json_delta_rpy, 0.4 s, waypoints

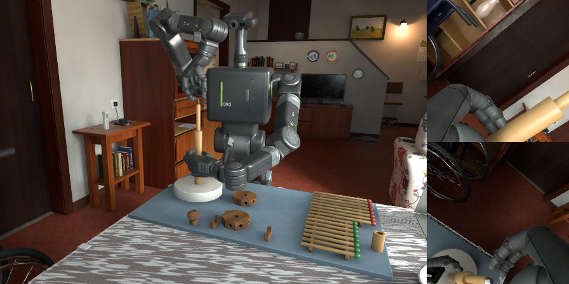R 423 -65 373, 4 26 -97, -13 -96 -26, 25, tips 15 27 125, 23 67 125, 6 67 125, -10 40 66, -22 39 60. L 430 -62 168, -93 -36 0, -36 93 0, 21, tips 15 -28 124, 23 -64 124, 7 -65 125, -10 -42 56, -22 -42 51. Base. Camera 1423 279 476, -93 -27 -24, -28 96 1

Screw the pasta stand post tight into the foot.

{"right": {"position": {"x": -1.0, "y": 0.8, "z": 0.8}, "rotation": {"roll": 0.0, "pitch": 0.1, "yaw": 0.3}, "thumb": {"thumb_x": -0.7, "thumb_y": 0.7, "thumb_z": -0.9}, "index": {"index_x": 0.9, "index_y": 0.4, "index_z": 0.0}, "ring": {"ring_x": -0.1, "ring_y": -0.9, "ring_z": -0.9}, "little": {"little_x": 0.2, "little_y": -0.7, "little_z": -0.7}}, "left": {"position": {"x": -1.8, "y": -0.6, "z": 0.1}, "rotation": {"roll": 0.1, "pitch": 0.0, "yaw": -0.3}, "grip": 0.26, "thumb": {"thumb_x": 0.0, "thumb_y": 1.2, "thumb_z": 0.0}, "index": {"index_x": 0.0, "index_y": -2.6, "index_z": 0.2}, "middle": {"middle_x": -0.2, "middle_y": -1.1, "middle_z": 0.0}, "ring": {"ring_x": -0.4, "ring_y": 0.4, "ring_z": 0.5}, "little": {"little_x": 0.4, "little_y": 0.0, "little_z": -0.1}}, "base": {"forward": -0.2, "left": 0.0, "turn_left": 0.0}}
